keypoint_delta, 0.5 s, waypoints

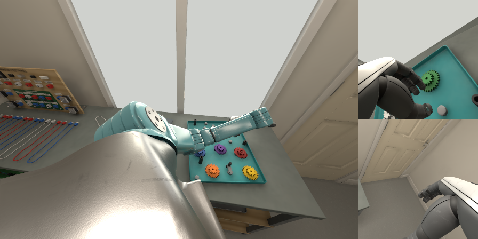R 408 71 -62, 0 100 0, 95 0 32, 96, tips 15 -12 123, 21 106 124, 4 106 125. L 301 494 451, -1 100 0, 20 0 -98, 28, tips 15 -26 124, 24 -68 125, 6 -68 125. Base. Head 71 42. Camera 577, 0 66 75, 100 0 0

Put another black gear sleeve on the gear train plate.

R500500500500500500500500500 L576530474503499497499499505t500500500i500500500m500500500 B500500500
